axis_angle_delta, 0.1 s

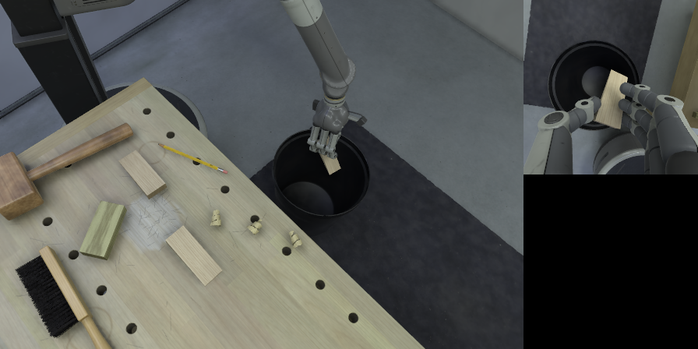R 612 -421 588, 4 -26 -97, -81 -57 12, 29, tips 0 -29 176, 30 23 178, 0 23 178, -30 29 179. Camera 118 -961 1664, 21 41 -89, 94 -32 7

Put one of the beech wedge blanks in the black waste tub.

position: 0.0 0.0 -1.3; rotation: -0.40 -0.84 -0.36 0.1; gripper: 2.6; thumb: 0.0 0.3 -0.1; index: 0.0 0.0 0.0; middle: 0.0 0.0 0.0; ring: 0.0 -0.7 -0.2
